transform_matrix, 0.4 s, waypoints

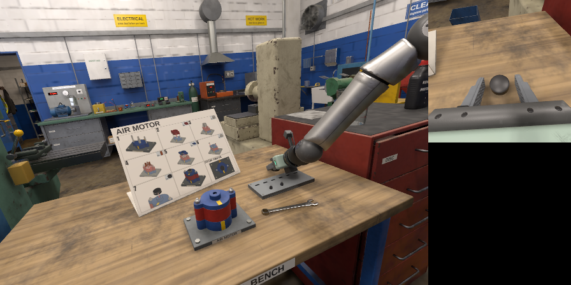R 294 -604 18, 10 -82 -57, -99 -12 0, 54. Base. Camera 623 102 377, -11 -95 -29, -98 15 -11
matrix: 0.066 -0.993 0.101 0.294 -0.565 -0.121 -0.816 -0.604 0.823 -0.003 -0.569 0.018; gripper: 0.054
base: 0.000 0.000 0.000

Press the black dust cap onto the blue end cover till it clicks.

matrix: 0.066 -0.993 0.101 0.294 -0.565 -0.121 -0.816 -0.604 0.823 -0.004 -0.569 0.018; gripper: 0.009
